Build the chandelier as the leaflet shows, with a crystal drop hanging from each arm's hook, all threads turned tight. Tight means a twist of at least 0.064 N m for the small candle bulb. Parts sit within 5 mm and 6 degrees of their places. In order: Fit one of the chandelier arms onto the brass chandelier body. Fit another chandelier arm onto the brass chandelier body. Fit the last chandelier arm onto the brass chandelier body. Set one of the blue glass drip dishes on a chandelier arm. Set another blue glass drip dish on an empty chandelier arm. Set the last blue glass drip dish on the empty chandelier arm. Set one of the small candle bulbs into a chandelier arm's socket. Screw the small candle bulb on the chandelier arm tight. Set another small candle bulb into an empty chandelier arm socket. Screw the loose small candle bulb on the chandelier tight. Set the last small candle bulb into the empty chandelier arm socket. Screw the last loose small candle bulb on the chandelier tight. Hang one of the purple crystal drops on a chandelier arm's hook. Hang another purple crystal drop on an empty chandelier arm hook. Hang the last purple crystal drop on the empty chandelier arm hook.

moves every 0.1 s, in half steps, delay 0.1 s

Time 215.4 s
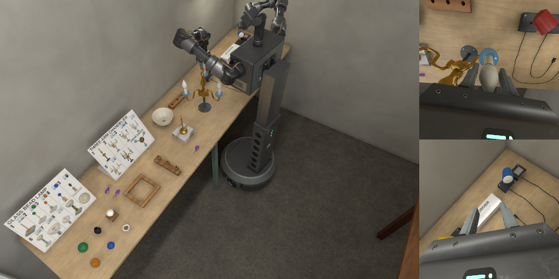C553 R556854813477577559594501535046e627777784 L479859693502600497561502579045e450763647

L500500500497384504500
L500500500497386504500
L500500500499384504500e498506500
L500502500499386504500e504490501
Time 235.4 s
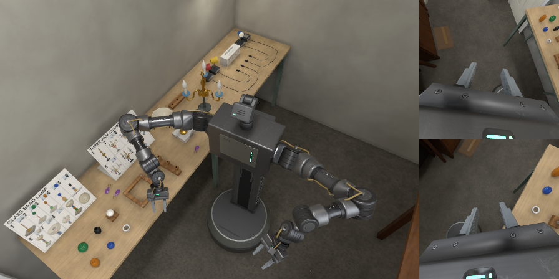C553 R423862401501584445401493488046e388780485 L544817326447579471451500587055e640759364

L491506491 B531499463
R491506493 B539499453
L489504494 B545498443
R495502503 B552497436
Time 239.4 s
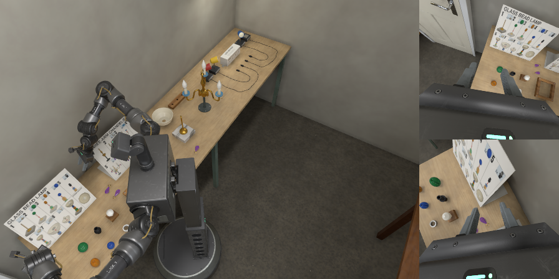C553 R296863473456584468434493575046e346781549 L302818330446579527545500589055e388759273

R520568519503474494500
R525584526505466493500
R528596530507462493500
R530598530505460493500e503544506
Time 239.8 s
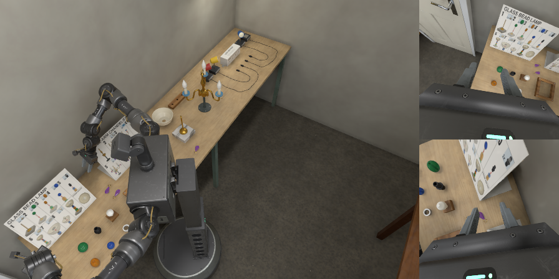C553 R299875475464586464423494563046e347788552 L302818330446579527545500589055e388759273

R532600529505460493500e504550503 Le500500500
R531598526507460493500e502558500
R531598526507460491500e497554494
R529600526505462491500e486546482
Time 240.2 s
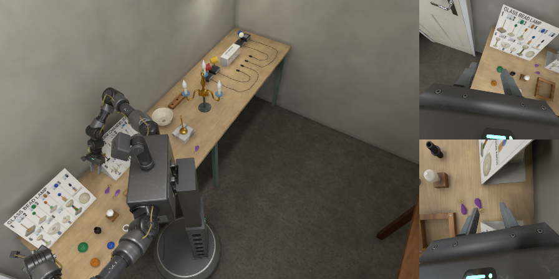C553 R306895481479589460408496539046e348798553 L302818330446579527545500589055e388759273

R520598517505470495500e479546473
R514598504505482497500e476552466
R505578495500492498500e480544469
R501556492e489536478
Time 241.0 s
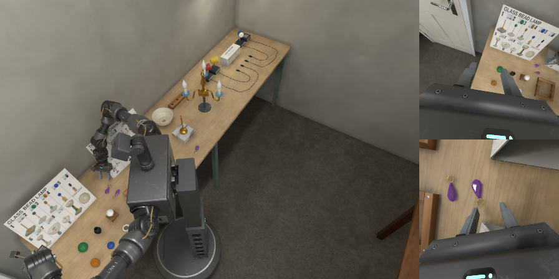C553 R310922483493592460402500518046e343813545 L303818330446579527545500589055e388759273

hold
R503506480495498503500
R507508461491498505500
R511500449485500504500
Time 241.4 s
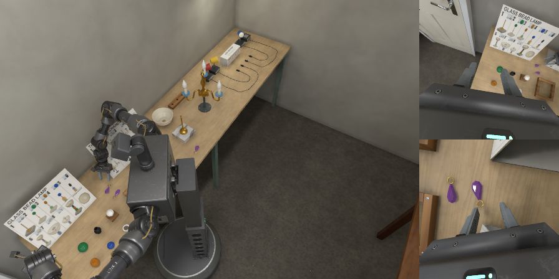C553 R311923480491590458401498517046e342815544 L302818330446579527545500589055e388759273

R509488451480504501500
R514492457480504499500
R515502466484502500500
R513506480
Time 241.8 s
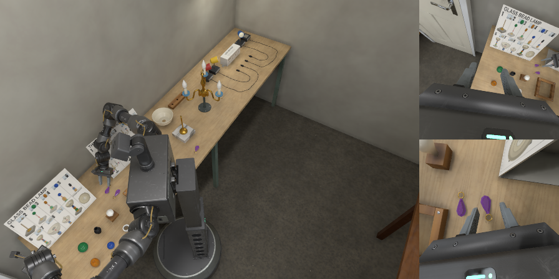C553 R313922472490585448402500519046e344817545 L302818330446579527545500589055e388759273

R506504489
hold
hold
hold
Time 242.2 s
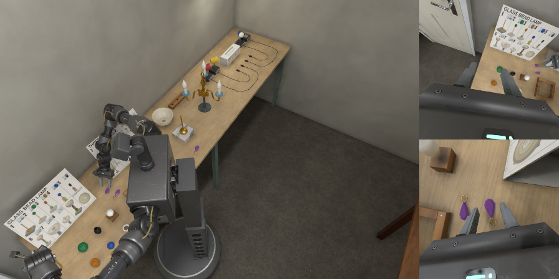C553 R314923469490584446402500519046e344819544 L302818330446579527545500589055e388759273

hold
R499510496
R498522488
R498534482
R497536479
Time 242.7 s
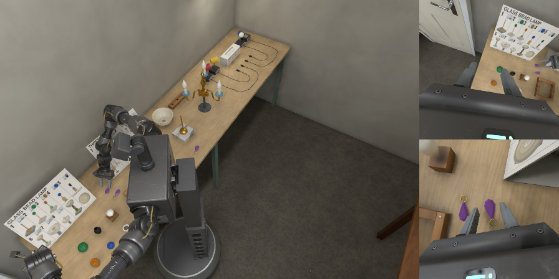C553 R314925468490584446402500519046e344821543 L302818330446579527545500589055e388759273

R496534481
R498526486
R501514494
R500504498
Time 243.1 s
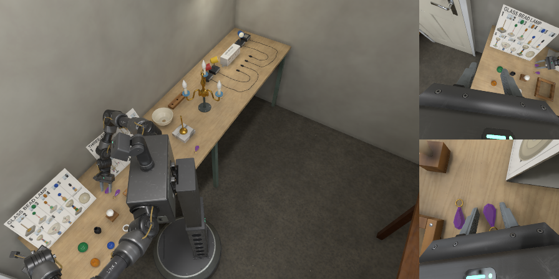C553 R313932465490584446402500519046e342826538 L302818330446579527545500589055e388759273

hold
R500500500500500500495
hold
hold
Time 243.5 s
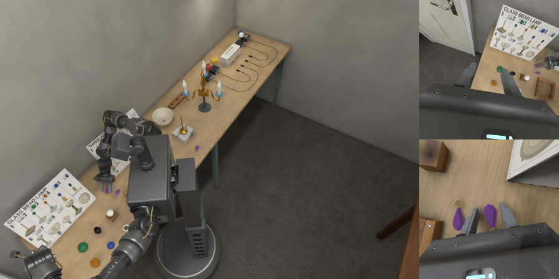C553 R313932464490584446402500519041e342827538 L302818330446579527545500589055e388759273

R500500500500500500495
hold
R502500500500500500495
hold
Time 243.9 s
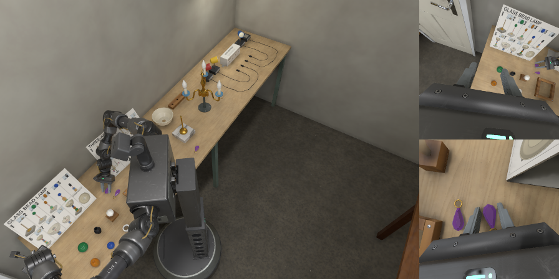C553 R313932464490584446402500519031e342827538 L302818330446579527545500589055e388759273

R500500500500500500495
R500500500
R500500500500500500495
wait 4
R502478502
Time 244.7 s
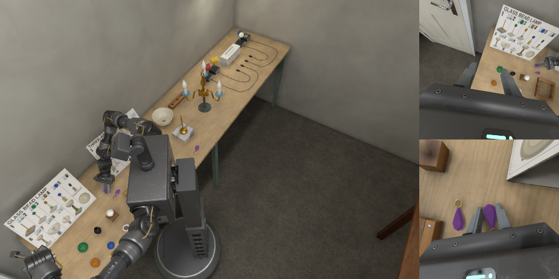C553 R313932464490584446402500519029e342827538 L302818330446579527545500589055e388759273

R505460509502500500500
R521464537512506500500
R539482568525512497500e515460536
R554494590533516496500
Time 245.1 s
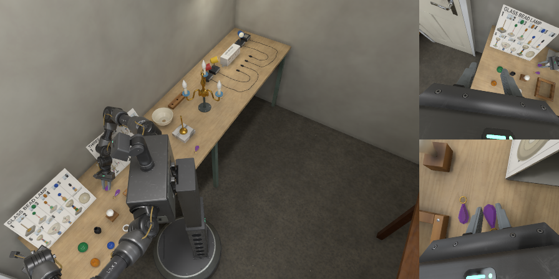C553 R316927469489587452402499522029e343822542 L302818330446579527545500589055e388759273

R557496599535518497500e532478543
R561498603537518495500e536486543
R562498605535518495500e533484537
R562496605533516492500e530482532
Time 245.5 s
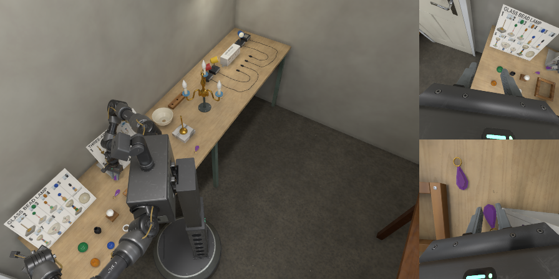C553 R327926489487596475406495533029e349817550 L302818330446579527545500589055e388759272

R566492608532516490500e539486538
R566488608530516490500e543490536
R566486608526516487500
R567484604522516487500
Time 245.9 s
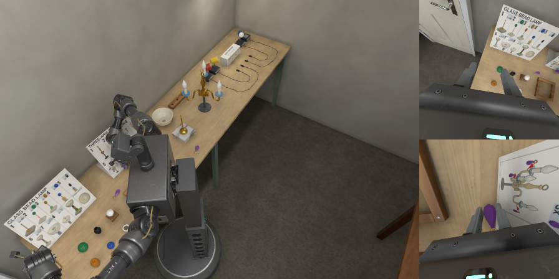C553 R341924510491600497409493542029e357814558 L302818330446579527545500589055e388759272

R567482604520516485500
R567480602519514482500e557482538
R567478602517514482500
R567476602515514482500
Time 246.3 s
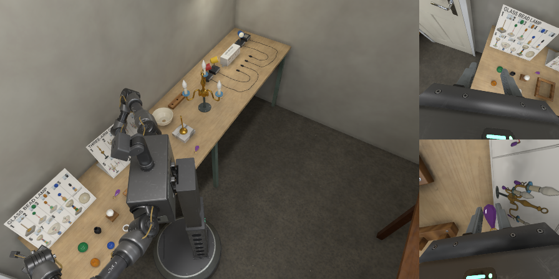C553 R354920531503599510414497550029e368810566 L302818330446579527545500589055e388759273

R565476602515516482500
R567476602515516482500
R569476602517516482500
R569476600517514482500
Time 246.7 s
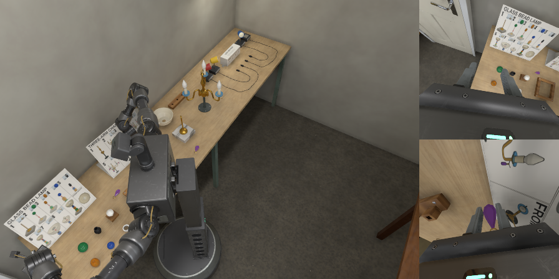C553 R368915551516597519420502559029e381805572 L302818330446579527545500589055e388759272

R567476600517516480500
R565474600517516482500
R565474600517516482500
R569474602517514482500
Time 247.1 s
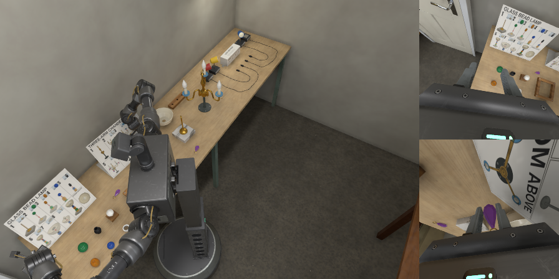C553 R383909574532591527428505569029e394801576 L302818330446579527545500589055e388759272

R569474602517514480500
R569474600517516480500
R567474600517516482500
R565474600517514482500
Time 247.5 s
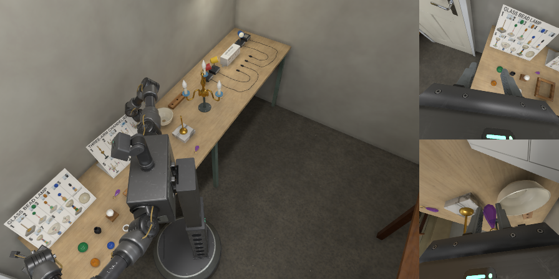C553 R395905592545583532436506576029e399800577 L302818330446579527545500589055e388759272

R565472600515514482500
R565474598515514482500
R562474593514514484500
R558476589514512484500
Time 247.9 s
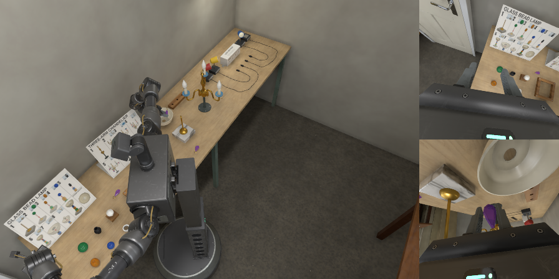C553 R410899614560572534446505584029e400800577 L302818330446579527545500589055e388759272

R555478582514512486500
R550478577514510486500
R545480571512508487500
R542482564510508489500
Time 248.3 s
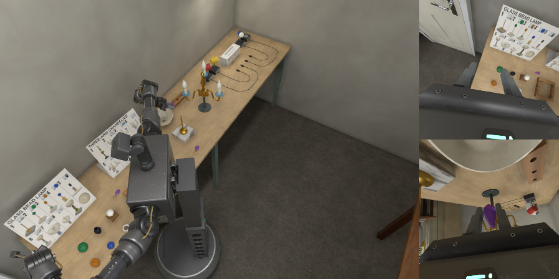C553 R420895628569564535452503588029e397803577 L302818330446579527545500589055e388759272

R539484558509508491500
R535486551509506491500
R532490545507504491500
R529500536505504495500
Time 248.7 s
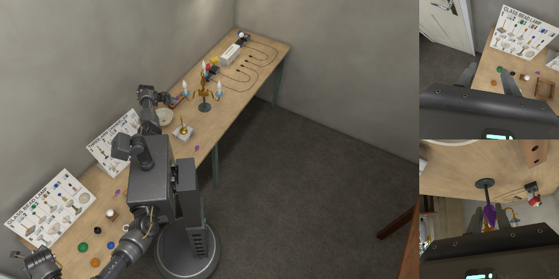C553 R428892640575556535458501591029e390812574 L302818330446579527545500589055e388759272

R528508528
R526514518
R523514511
R517512506
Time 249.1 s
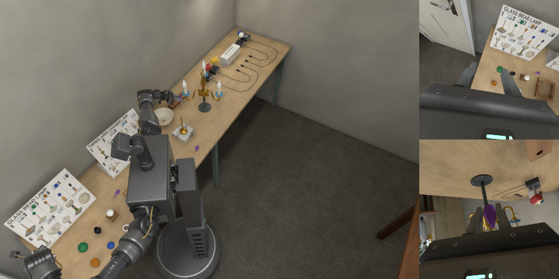C553 R434894645576555534459500591029e390819572 L302818330446579527545500589055e388759272

R511508506
hold
hold
hold
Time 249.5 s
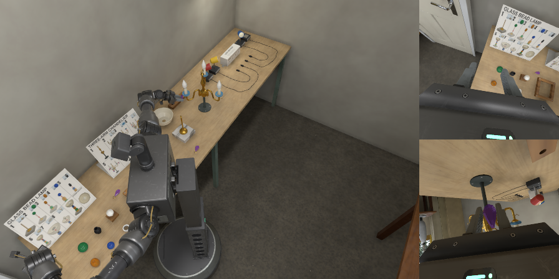C553 R435896645576555534458500591029e390821572 L302818330446579527545500589055e388759272

hold
R498498488
R491496475502502500500
R490496468
R490496470
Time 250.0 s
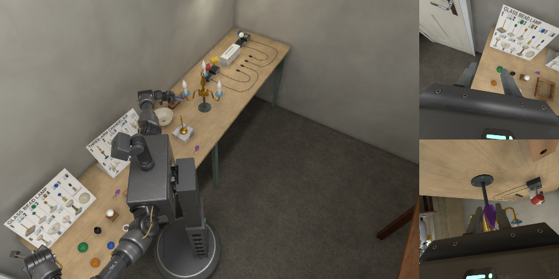C553 R434895642576555534459499591029e391815573 L302818330446579527545500589055e388759273

R491496475500502500500
R493498481
R496498487
R497500490
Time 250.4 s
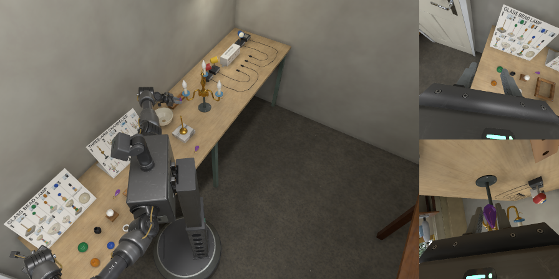C553 R432895638576555534460499592029e392812574 L302818330446579527545500589055e388759273

hold
R499500496
hold
hold
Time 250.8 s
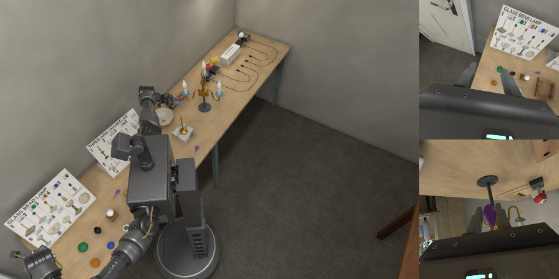C553 R432895637576555534460499592029e392811574 L302818330446579527545500589055e388759273

hold
R509504495502500500500
R517508492502498500500
R523510495
R522510499500498500500
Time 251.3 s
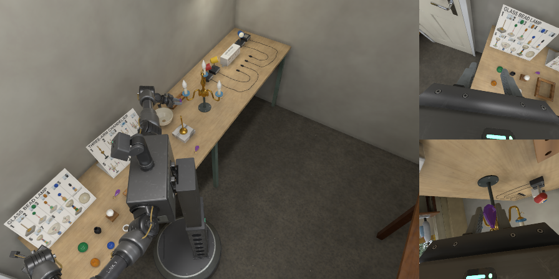C553 R433895636576555535460498591029e393811575 L302818330446579527545500589055e388759273

R520512503
R519514507
R515514508
R513512506
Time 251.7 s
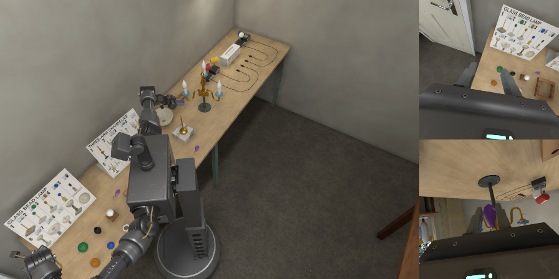C553 R438898636576555535459498591029e394812575 L302818330446579527545500589055e388759272

R510512503
R510510503500500500517
R506506503
hold
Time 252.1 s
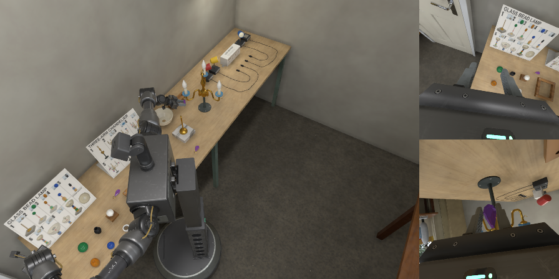C553 R440900637576555535459498591029e394815574 L302818330446579527545500589055e388759272

hold
R500500500
hold
hold
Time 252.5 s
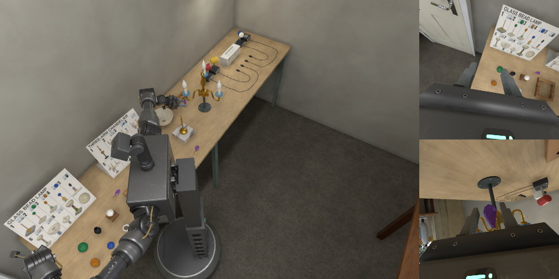C553 R440901638576555535459499591046e393816574 L302818330446579527545500589055e388759272

R483488492
R466476481
R450470469498498502500
R445472456495496503500
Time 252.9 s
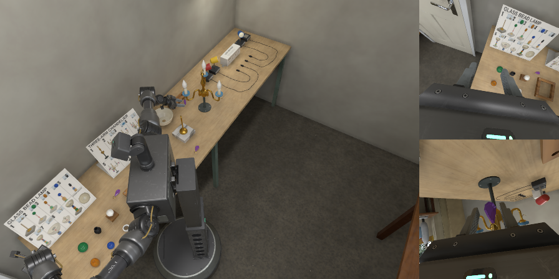C553 R434897634575555535458499591046e394810575 L302818330446579527545500589055e388759273

R444492434491494507500
R447512412486490510500
R447524398484486514500
R446524394484486514500
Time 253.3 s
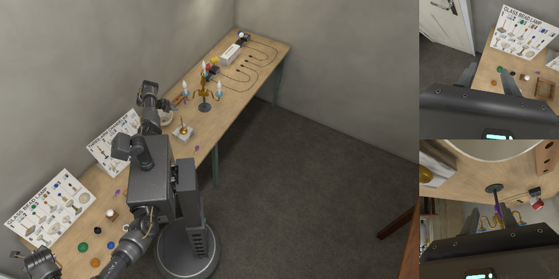C553 R424897621570562536453502588046e398803577 L302818330446579527545500589055e388759273

R442522391484488514500
R438518393484488512500
R434514394485488510500
R432510396487490508500
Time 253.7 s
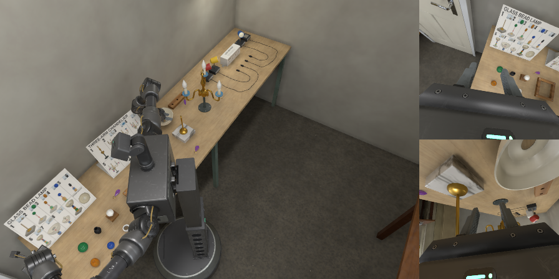C553 R411901598559572535443507582046e400800577 L302818330446579527545500589055e388759273

R436508404489490509500
R441506413489492507500
R441506413489492507500e451508491
R436504406489492507500e435504485
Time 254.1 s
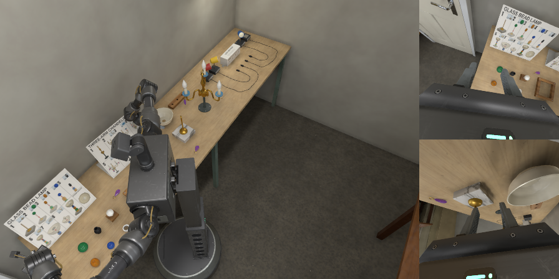C553 R399902581554577533438509578046e396802576 L302818330446579527545500589055e388759273

R431502402491490509500e426502480
R431502398491488509500e423506475
R433502396489488509500e419508469
R435502396489490507500e414508462
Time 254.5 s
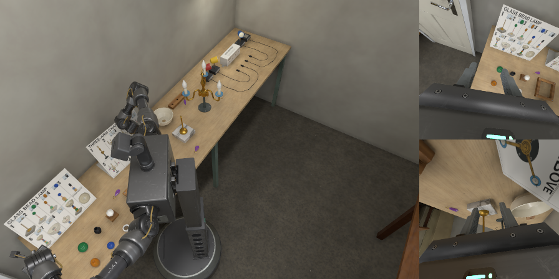C553 R384903559545583532431510572046e377804571 L302818330446580527545500589055e388759273

R435502396491490507500e406504453
R436502394493490507500e401502444
R438502395493488507500e395498429
R440500393495488507500e397494423
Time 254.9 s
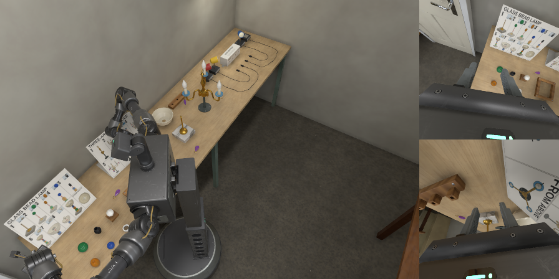C553 R371903538539587531425510566046e357804560 L302818330446579527545500589055e388759273

R442500393495488507500e404498416
R446500392495488507500e408494407
R446500392497488506500e411494397
R446498392499488506500e422502394
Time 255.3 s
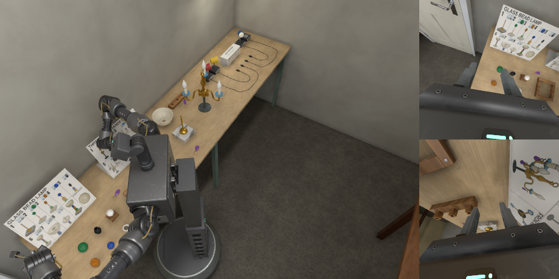C553 R361903519533589531420508559046e342804546 L302818330446579527545500589055e388759273

R448498390499490506500e429494387
R450500390497488506500e434484376
R450498392499488506500
R450498390499488506500
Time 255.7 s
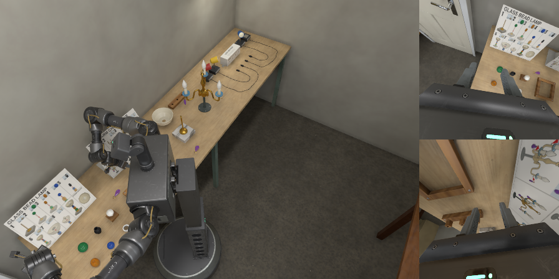C553 R350903497526591533415505553046e327802523 L302818330446579527545500589055e388759273

R452498391499488506500
R450498390499488506500e473482375
R448510392499486506500e481484374
R443528399501486506500e491508378
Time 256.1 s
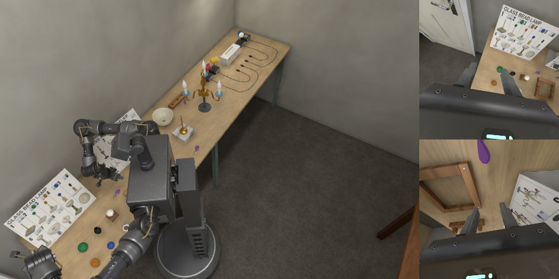C553 R340903475520591535411502545046e319801499 L302818330446579527545500589055e388759273

R452552423502486502500e501538405
R470574455502490502500e507554432
R486578486500494502500e510562469
R497566506e510560497
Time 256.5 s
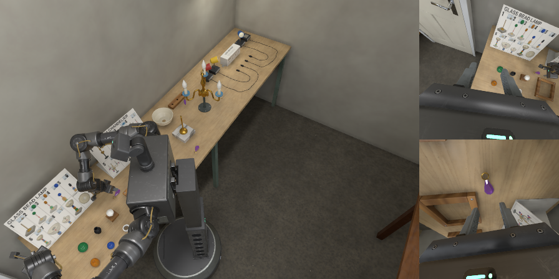C553 R332914461515591538407500538046e319806478 L302818330446579527545500589055e388759273

R502542512
R501520508
R502506502
hold
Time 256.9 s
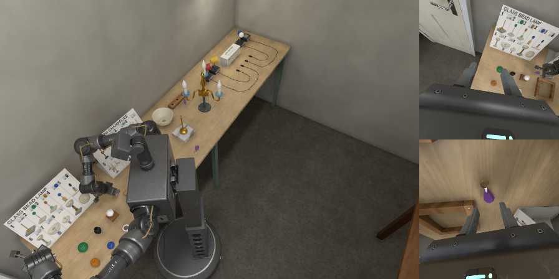C553 R332922463515591538407500537046e320815478 L302818331446579527545500589055e388759273

R500500500
hold
hold
hold
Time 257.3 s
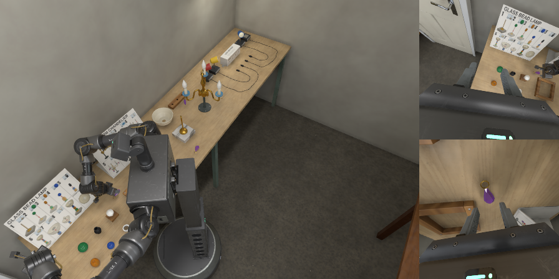C553 R332922463515591538407500537046e320815478 L302818330446579527545500589055e388759272

hold
R501512504
R503526510
R506538517500498498500
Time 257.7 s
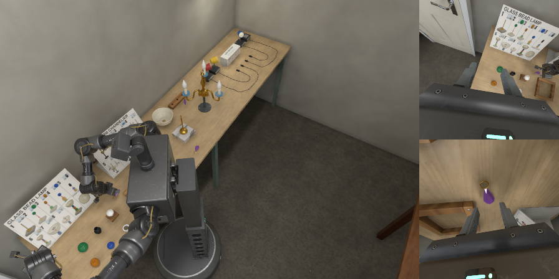C553 R332923463515591538407500537046e320815478 L302818330446579527545500589055e388759272

R505542519
R504538517
R504530513e508530513
R501516506
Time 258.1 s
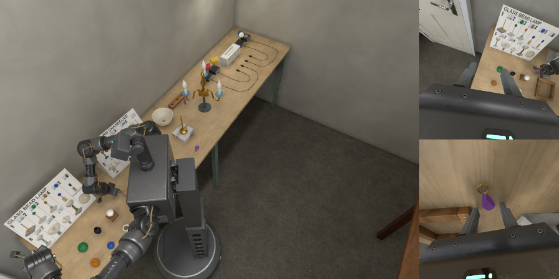C553 R333932467515591538407500536046e322822480 L302818330446579527545500589055e388759273

hold
hold
R500500502500500500495
hold
hold
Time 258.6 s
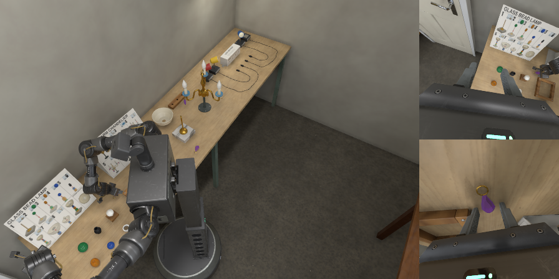C553 R333933467515591538407500536045e323824481 L302818330446579527545500589055e388759273

R500500500500500500495
hold
R500500500500500500495
hold
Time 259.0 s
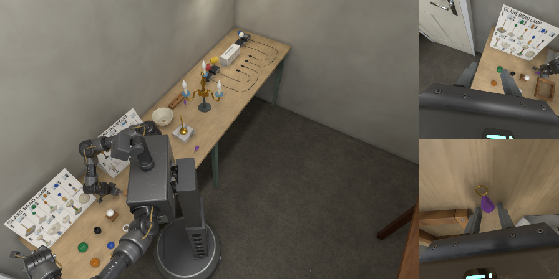C553 R333933467515591538407500536031e323824481 L302818330446579527545500589055e388759273

R500498500500500500495
hold
hold
R502500500
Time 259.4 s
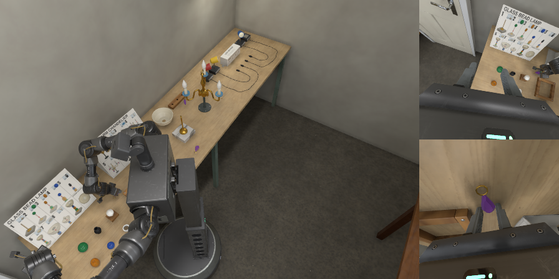C553 R333932467515591538407500536029e322823481 L302818330446579527545500589055e388759273

R502500500500500500495
hold
R500500500
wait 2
R500478500
R499456496496502499500
R494446485484506498500
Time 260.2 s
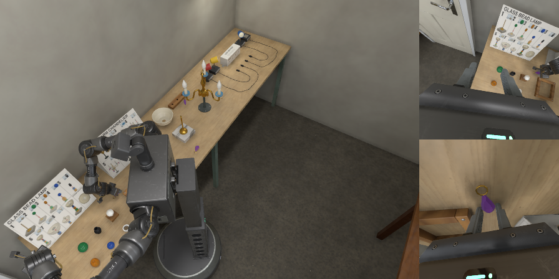C553 R333931467515591538407500536029e322823481 L302818330446579527545500589055e388759273

R490450472472510496500
R485450464464512495500
R481450459462514497500
R476444456460512497500
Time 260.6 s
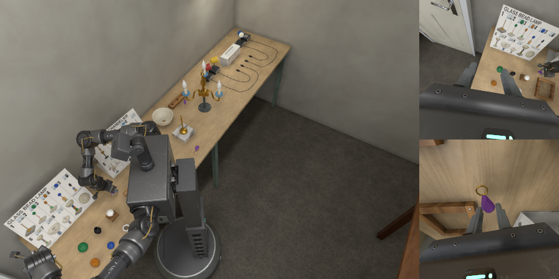C553 R330919461519596519410510542029e320812496 L302818330446579527545500589055e388759272

R470436454458510498500
R460426452458506500500
R454418451459502502500
R450414453459500504500
